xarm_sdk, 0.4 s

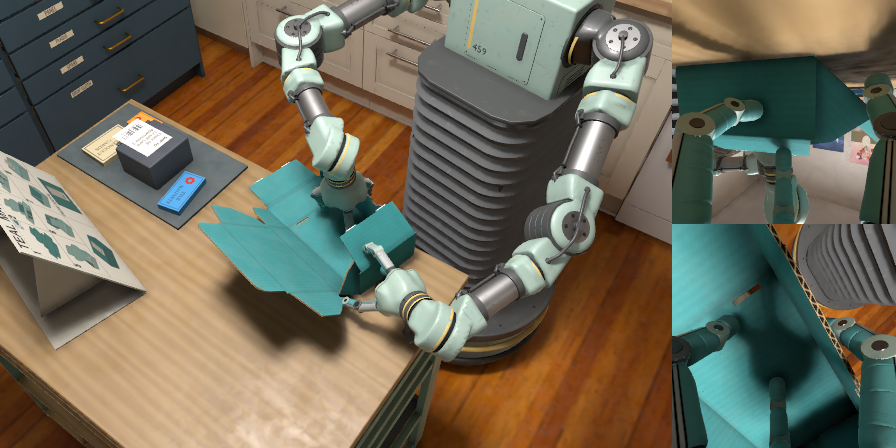R 482 -54 27, -24 -9 -97, -41 91 2, 79, tips 0 -54 146, 38 18 147, -43 16 145. L 577 99 67, -26 -88 -40, 89 -6 -45, 88, tips 0 86 145, 29 -14 145, -33 -19 147. Base. Camera 1103 550 1031, -44 -46 -77, -71 70 -1
right.set_servo_cartesian([482.3, -54.4, 26.8, 178.9, -14.8, -155.4])
right.set_gripper_position(472)
right.move_thumb(0.0, -54.2, 146.2)
right.move_index(38.4, 17.9, 146.6)
right.move_middle(-43.0, 15.9, 145.1)
left.set_servo_cartesian([576.6, 98.7, 66.6, -131.7, 52.9, 128.2])
left.set_gripper_position(529)
left.move_thumb(0.0, 86.0, 145.4)
left.move_index(29.4, -14.1, 145.4)
left.move_middle(-32.7, -19.5, 147.3)
base.move(0.0, 0.0, 0.0)

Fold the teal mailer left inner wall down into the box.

right.set_servo_cartesian([480.9, -57.1, 16.6, 179.6, -16.9, -155.5])
right.set_gripper_position(386)
right.move_index(21.7, 12.3, 142.8)
right.move_middle(-42.9, 20.8, 147.8)
left.set_servo_cartesian([546.1, 99.3, 66.3, -137.4, 54.1, 118.8])
left.set_gripper_position(533)
left.move_thumb(0.0, 87.3, 145.3)
left.move_index(30.4, -19.1, 146.5)
left.move_middle(-29.4, -18.9, 146.6)
base.move(0.0, -0.1, 0.0)
